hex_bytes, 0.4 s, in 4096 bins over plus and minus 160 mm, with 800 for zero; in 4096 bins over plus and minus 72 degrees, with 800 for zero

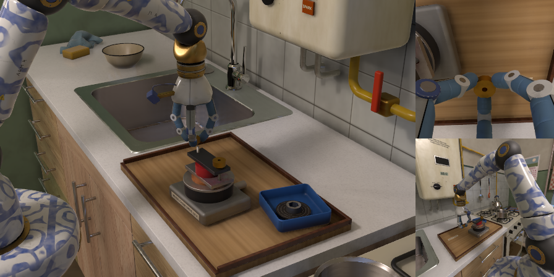R -41 549 1125, 1 100 0, 8 0 100, 20, tips 0 -18 146, 15 9 146, -17 9 146. Base. Camera 660, -1 44 90, 100 2 0

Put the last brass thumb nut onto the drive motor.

7CE67A6A27F9801330F58800800800800800800800800800800800800
